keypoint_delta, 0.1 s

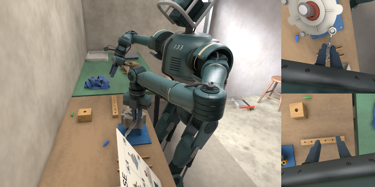R -172 389 1055, -39 92 -11, -28 0 96, 40. L -8 453 659, 0 100 -1, 92 0 -39, 11. Base. Camera 598, 1 44 90, 100 -2 0

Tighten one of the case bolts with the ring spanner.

R500500500 L502497500491500505510500495 B500500500
